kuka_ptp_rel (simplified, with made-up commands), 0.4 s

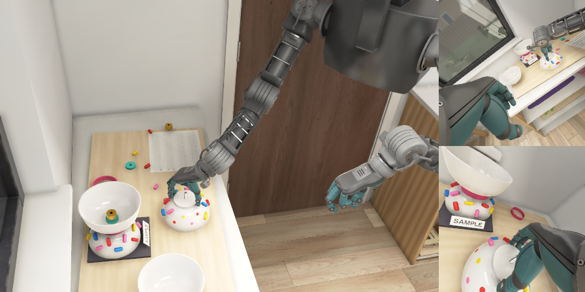R joints 40 3 -21 55 -21 -93 90, 653 -266 91, 0 1 -100, 23 -97 -1, 78, tips 15 1 125, 23 95 126, 6 92 125, -10 40 66. L joints 41 42 -29 106 61 -81 -3, 565 204 314, 0 0 -100, -77 64 0, 40, tips 15 -19 125, 23 -74 125, 6 -74 125, -10 -40 66. Torso joints 459. Base. Camera 1455 454 1183, -62 -46 -63, -62 78 4

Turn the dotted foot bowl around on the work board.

R: GRIP(73.1)
R: SET_thumb({thumb_x 0.8, thumb_y 1.5, thumb_z 0.4})
R: SET_index({index_x -0.1, index_y -6.4, index_z -0.1})
R: SET_middle({middle_x 0.0, middle_y -0.8, middle_z -0.2})
R: SET_ring({ring_x 0.0, ring_y 0.0, ring_z -1.0})
L: GRIP(39.8)
